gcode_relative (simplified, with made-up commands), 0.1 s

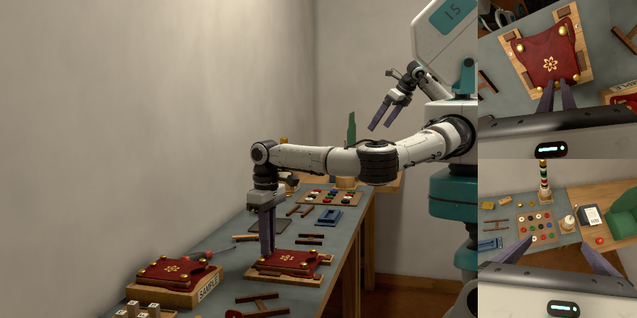R 462 -330 1132, 57 -3 -82, -6 -100 0, 128. L 405 541 890, 0 0 -100, -10 100 0, 16. Base. Camera -331 1575 1338, 61 -77 -16, -79 -62 -4

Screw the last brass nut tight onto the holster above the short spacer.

T2 G91 G1 X-0.1 Y0.0 Z0.0 A0.0 B-0.2 C10.1 S27.3
